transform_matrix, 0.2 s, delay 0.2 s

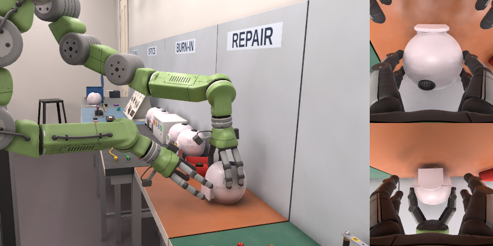R 468 -135 65, 82 1 -57, -2 100 0, 125, tips 18 -71 147, 18 71 147, -18 71 147, -18 -71 147. L 559 -134 77, 12 1 -99, -4 100 0, 109, tips 21 65 148, 18 -60 149, -18 -60 149, -18 66 148. Base. Camera 191 -974 402, 27 94 -19, 96 -27 2
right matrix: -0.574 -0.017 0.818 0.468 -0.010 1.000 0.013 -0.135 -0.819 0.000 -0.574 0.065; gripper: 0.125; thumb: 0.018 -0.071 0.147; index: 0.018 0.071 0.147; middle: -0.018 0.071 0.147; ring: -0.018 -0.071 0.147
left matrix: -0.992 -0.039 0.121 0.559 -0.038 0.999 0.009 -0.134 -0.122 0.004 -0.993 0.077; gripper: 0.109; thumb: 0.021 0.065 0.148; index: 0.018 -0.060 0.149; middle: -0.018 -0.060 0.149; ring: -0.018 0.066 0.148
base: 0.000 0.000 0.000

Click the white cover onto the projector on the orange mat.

right matrix: -0.583 -0.017 0.812 0.467 -0.010 1.000 0.013 -0.136 -0.813 -0.001 -0.583 0.068; gripper: 0.126; thumb: 0.018 -0.073 0.147; index: 0.018 0.073 0.147; middle: -0.018 0.074 0.147; ring: -0.018 -0.074 0.147
left matrix: -0.992 -0.038 0.121 0.559 -0.037 0.999 0.010 -0.133 -0.121 0.005 -0.993 0.083; gripper: 0.117; thumb: 0.020 0.070 0.147; index: 0.018 -0.066 0.149; middle: -0.018 -0.066 0.149; ring: -0.018 0.070 0.148
